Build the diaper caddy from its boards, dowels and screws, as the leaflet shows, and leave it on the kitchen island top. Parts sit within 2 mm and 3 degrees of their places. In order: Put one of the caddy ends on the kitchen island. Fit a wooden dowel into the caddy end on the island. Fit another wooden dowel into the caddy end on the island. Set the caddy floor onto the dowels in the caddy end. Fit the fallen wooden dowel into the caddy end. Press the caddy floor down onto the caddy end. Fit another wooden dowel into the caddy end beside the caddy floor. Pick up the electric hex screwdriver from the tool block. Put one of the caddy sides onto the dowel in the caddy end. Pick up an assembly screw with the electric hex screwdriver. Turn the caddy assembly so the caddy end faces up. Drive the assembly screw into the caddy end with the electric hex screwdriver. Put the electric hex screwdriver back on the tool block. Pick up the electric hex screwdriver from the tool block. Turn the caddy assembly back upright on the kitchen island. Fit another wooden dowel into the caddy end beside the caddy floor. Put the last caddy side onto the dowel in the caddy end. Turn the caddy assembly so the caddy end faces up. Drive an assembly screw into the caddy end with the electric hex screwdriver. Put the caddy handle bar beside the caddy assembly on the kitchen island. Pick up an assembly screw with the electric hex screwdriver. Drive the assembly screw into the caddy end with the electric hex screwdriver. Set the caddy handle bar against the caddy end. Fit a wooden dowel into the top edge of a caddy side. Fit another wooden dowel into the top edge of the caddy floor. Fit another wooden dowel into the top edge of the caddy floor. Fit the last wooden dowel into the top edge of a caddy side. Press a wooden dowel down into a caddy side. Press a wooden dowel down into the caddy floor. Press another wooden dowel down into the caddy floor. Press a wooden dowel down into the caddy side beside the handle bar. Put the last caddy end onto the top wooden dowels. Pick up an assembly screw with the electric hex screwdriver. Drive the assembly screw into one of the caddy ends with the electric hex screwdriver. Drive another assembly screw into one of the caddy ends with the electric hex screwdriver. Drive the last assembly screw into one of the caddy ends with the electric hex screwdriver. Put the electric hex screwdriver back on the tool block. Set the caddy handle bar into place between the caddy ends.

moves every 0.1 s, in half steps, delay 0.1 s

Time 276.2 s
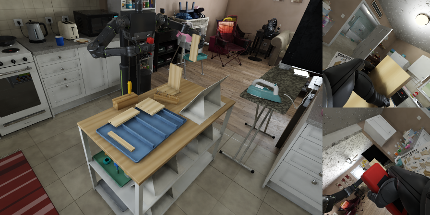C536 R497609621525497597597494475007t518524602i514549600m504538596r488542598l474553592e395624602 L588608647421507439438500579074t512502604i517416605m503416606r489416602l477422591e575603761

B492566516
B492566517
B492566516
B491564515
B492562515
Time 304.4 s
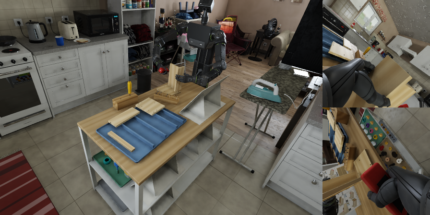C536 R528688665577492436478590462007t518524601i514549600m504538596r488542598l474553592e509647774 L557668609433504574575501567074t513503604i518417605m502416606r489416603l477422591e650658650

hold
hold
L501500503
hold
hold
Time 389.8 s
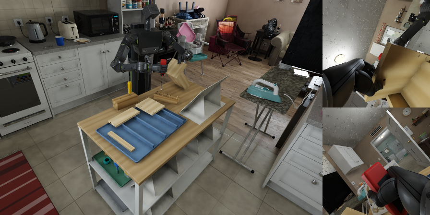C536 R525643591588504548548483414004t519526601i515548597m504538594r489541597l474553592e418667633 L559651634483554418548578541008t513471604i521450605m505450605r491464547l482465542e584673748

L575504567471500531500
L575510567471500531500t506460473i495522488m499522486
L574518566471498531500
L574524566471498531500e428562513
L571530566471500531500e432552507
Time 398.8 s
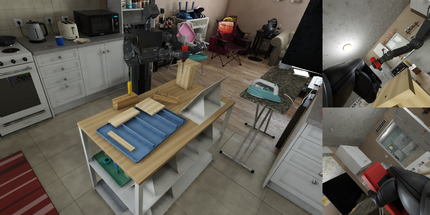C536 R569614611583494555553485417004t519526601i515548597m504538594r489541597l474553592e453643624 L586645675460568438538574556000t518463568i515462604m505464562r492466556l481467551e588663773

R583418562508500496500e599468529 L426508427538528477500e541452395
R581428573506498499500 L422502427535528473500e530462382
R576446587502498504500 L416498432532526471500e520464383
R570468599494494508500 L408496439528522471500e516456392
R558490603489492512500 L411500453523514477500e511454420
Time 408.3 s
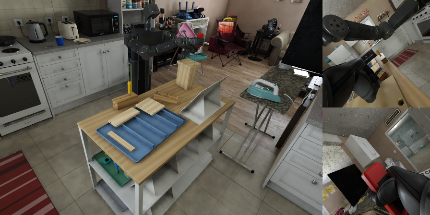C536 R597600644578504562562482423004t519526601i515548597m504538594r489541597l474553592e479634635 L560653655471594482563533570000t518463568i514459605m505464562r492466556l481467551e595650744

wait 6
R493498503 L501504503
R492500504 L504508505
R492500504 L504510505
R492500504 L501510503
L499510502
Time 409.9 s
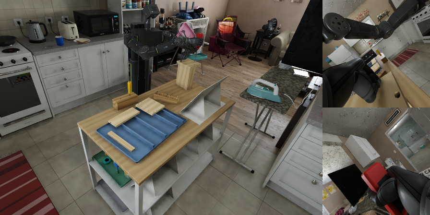C536 R596601644578504562562482423004t519526601i515548597m504538594r489541597l474553592e479635634 L561655656471594481563534570000t518463568i514457605m505464562r492466556l481467551e595651746

Li501505499
hold
hold
Li501506498
L496516499
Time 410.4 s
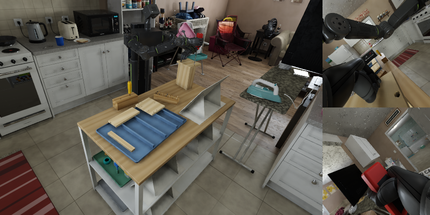C536 R596601644578504562562482423004t519526601i515548597m504538594r489541597l474553592e479635634 L561655655471594481563534570000t518463568i514458605m505464562r492466556l481467551e595651746

hold
hold
hold
hold
R495498504
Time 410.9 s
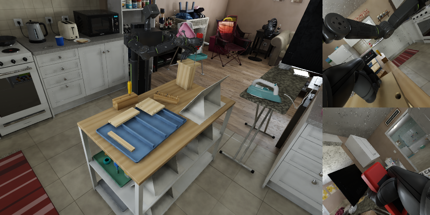C536 R596601644578504562562482423004t519526601i515548597m504538594r489541597l474553592e479635634 L561655655471594481563534570000t518463568i515460604m505464562r492466556l481467551e595651746

Li500503499
R495498504
hold
R497498501
Li500503499
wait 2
Li500502499
hold
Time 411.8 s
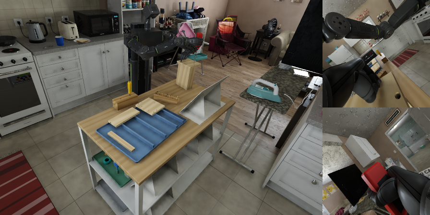C536 R595601645578504562562482423004t519526601i515548597m504538594r489541597l474553592e479635634 L561655655471594481563534570000t518463568i514460604m505464562r492466556l481467551e595651746

hold
Li500501499
R498502499
R501504496
R503506495
R502504497 Li500500499
R501502498
R498500499 Li499499500
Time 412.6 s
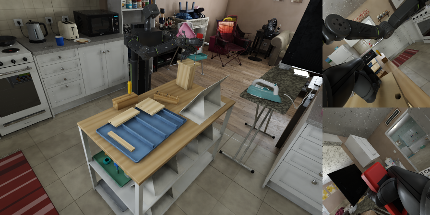C536 R596602644578504562562482423004t519526601i515548597m504538594r489541597l474553592e479635635 L561655655471594481563534570000t518463568i514460604m505464562r492466556l481467551e595651746

hold
Li499498500
Li499498500
Li499497500
hold
Li499498500
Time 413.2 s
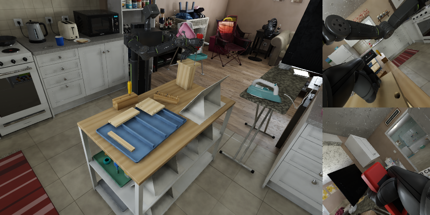C536 R596602644578504562562482423004t519526601i515548597m504538594r489541597l474553592e479635635 L561655656471594481563534570000t518463568i514458605m505464562r492466556l481467551e595651746

Li499498500
Li499498500
hold
Li499498500
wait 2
R496500499
R494500498 Li499498500
R494502498
R497504498
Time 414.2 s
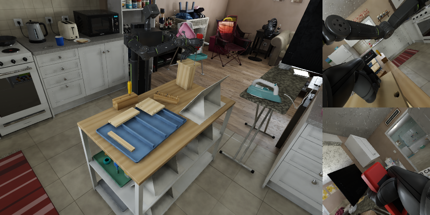C536 R596602644578504562562482423004t519526601i515548597m504538594r489541597l474553592e478636634 L561655656471594481563534570000t518463568i514457605m505464562r492466556l481467551e595651746

R498506499
R498506499
R497506501
R497506501 Li499498500
hold
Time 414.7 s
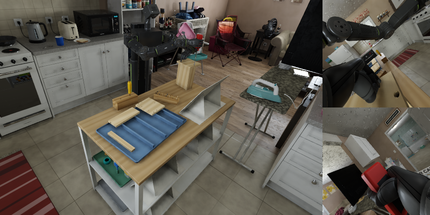C536 R596603644578504562562482423004t519526601i515548597m504538594r489541597l474553592e478637634 L561655656471594481563534570000t518463568i514457605m505464562r492466556l481467551e595651746

hold
hold
R497504501
R497510501
R497512498
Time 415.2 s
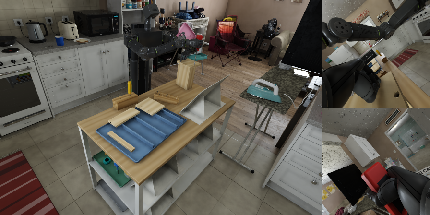C536 R596604644578504562562482423004t519526601i515548597m504538594r489541597l474553592e478638634 L561655656471594481563534570000t518463568i514457605m505464562r492466556l481467551e595651746

R497510498
R498508499
R497508501
hold
hold
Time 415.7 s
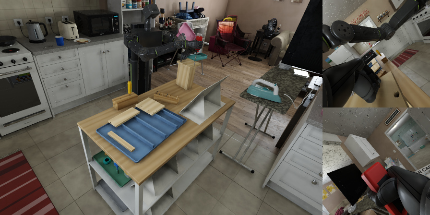C536 R596607644578504562562482423004t519526601i515548597m504538594r489541597l474553592e478639634 L561655656471594481563534570000t518463568i514457605m505464562r492466556l481467551e595651746

hold
hold
hold
Li499497500
hold
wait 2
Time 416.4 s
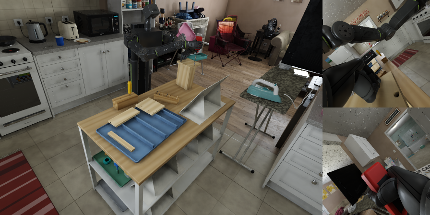C536 R596607644578504562562482423004t519526601i515548597m504538594r489541597l474553592e478639634 L561655656471594481563534570000t518463568i514457605m505464562r492466556l481467551e595651746

Li499498500
L497518498
L497520498
R498500499
hold
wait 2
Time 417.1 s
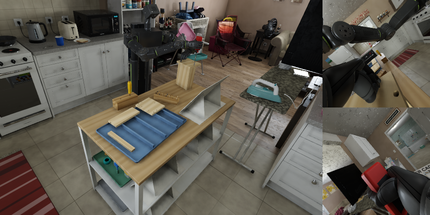C536 R596607644578504562562482423004t519526601i515548597m504538594r489541597l474553592e478639634 L561655656471594481563534570000t518463568i514456605m505464562r492466556l481467551e595652746

Li499499500
hold
hold
R499502497
hold
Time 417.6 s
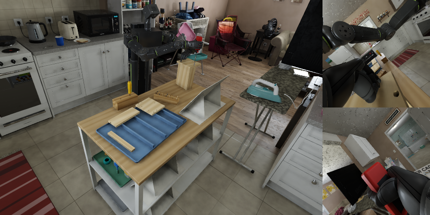C536 R596607644578504562562482423004t519526601i515548597m504538594r489541597l474553592e478639634 L561655656470594481563534570000t518463568i514457605m505464562r492466556l481467551e595652746

Li500499500
hold
hold
R498504499
R498510499 Li499499500
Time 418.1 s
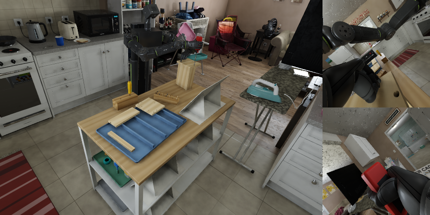C536 R596607644578504562562482423004t519526601i515548597m504538594r489541597l475553592e478639634 L561655656471594481563534570000t518463568i514457605m505464562r492466556l481467551e595652746

R498514499501500498500
R499516497
R501516496501500498500
hold
R502516494504500498500
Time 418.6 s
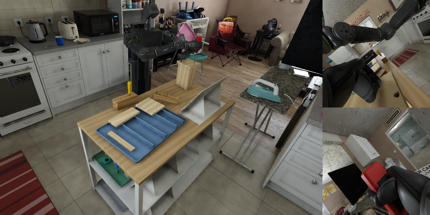C536 R595608644578503563562481424004t520526601i516548597m504538594r489541597l475553592e478639634 L561655656471594481563534570000t518463568i514457605m505464562r492466556l481467551e595652745

R502518494
hold
hold
hold
R502516494
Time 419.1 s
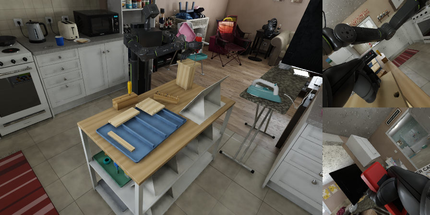C536 R595608644577502563562480424004t520526601i516548597m504538594r489541597l475553592e477639634 L561655656471594481563534570000t518463568i514457605m505464562r492466556l481467551e595652745

hold
R502514494
R503514495
R503514495
R502516494
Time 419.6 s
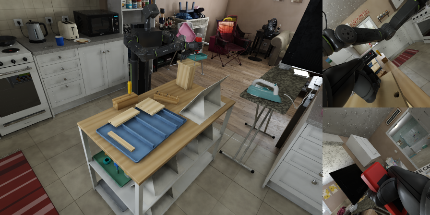C536 R595609644577502563563480424004t520526601i516548597m504538594r489541597l475553592e477640634 L561655656471594481563534570000t518463568i514457605m505464562r492466556l481467551e595652745

hold
R502514494
R503514495
R503514495
R502516494
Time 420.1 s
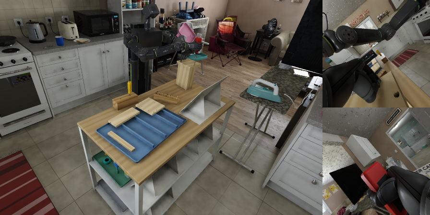C536 R595610644577502564563480425004t520526601i516548597m504538594r489541597l475553592e477640634 L561655656471594481563534570000t518463568i514457605m505464562r492466556l481467551e595652745

hold
R502516494
hold
hold
R503516492
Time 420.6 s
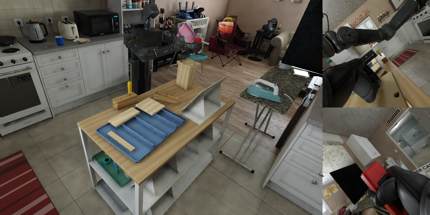C536 R595610644577502564563480425004t520526601i516548597m504538594r489541597l475553592e477640634 L561655656471594481563534570000t518463568i514457605m505464562r492466556l481467551e595652745

hold
R503516492
hold
R503516492
R503516492
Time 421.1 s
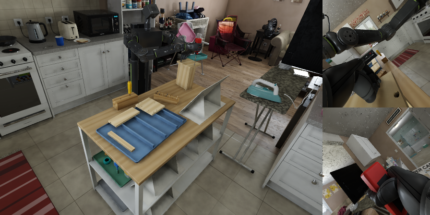C536 R595611644577502564563480425004t520526601i516548597m504538594r489541597l475553592e477641634 L561655656471594481563534570000t518463568i514457605m505464562r492466556l481467551e595652745

hold
R503516492
R503516492
R503516492
hold
